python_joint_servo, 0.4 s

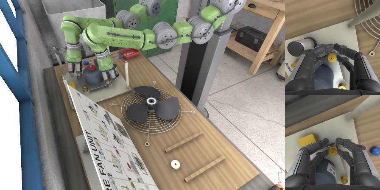R joints -6 50 14 43 133 122 -101, 716 -158 59, 15 -7 -99, -44 -90 0, 17, tips 18 -17 146, 18 16 146, -18 20 148, -18 -18 147. L joints -21 39 36 28 120 151 23, 583 -4 58, -18 2 -98, 43 90 -6, 0, tips 18 9 143, 18 -3 141, -18 -18 145, -18 17 145. Torso joints 640. Base. Camera 873 666 630, -42 -58 -69, -81 58 1
right.servo_j([-0.098, 0.873, 0.239, 0.750, 2.319, 2.126, -1.764])
right.gripper.move(0.017)
right.move_thumb(0.018, -0.017, 0.146)
right.move_index(0.018, 0.016, 0.146)
right.move_middle(-0.018, 0.020, 0.148)
right.move_ring(-0.018, -0.018, 0.147)
left.servo_j([-0.364, 0.689, 0.629, 0.492, 2.094, 2.635, 0.402])
left.gripper.move(0.000)
left.move_thumb(0.018, 0.009, 0.143)
left.move_index(0.018, -0.003, 0.141)
left.move_middle(-0.018, -0.018, 0.145)
left.move_ring(-0.018, 0.017, 0.145)
torso.move(0.640)
base.move(0.000, 0.000, 0.000)

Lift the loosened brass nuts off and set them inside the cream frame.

right.servo_j([-0.088, 0.861, 0.235, 0.781, 2.359, 2.122, -1.965])
right.gripper.move(0.018)
right.move_index(0.018, 0.017, 0.146)
right.move_middle(-0.018, 0.014, 0.146)
right.move_ring(-0.018, -0.014, 0.146)
left.servo_j([-0.351, 0.674, 0.657, 0.480, 2.149, 2.620, 0.609])
left.gripper.move(0.017)
left.move_thumb(0.018, 0.017, 0.147)
left.move_index(0.018, -0.017, 0.147)
left.move_middle(-0.018, -0.017, 0.147)
left.move_ring(-0.018, 0.017, 0.147)
torso.move(0.643)
